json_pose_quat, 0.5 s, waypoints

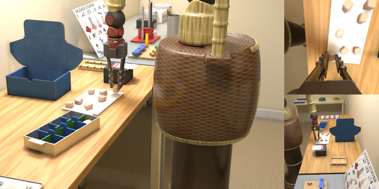R 377 -149 60, 0 0 -100, 100 -9 0, 23. Camera 51 1584 673, 11 -93 -35, -99 -13 1
{"arm": {"position": [0.377, -0.149, 0.060], "rotation": [0.001, 0.738, 0.675, -0.002], "gripper": 0.023}}

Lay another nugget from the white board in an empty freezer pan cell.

{"arm": {"position": [0.400, -0.073, 0.111], "rotation": [0.003, 0.766, 0.643, -0.001]}}
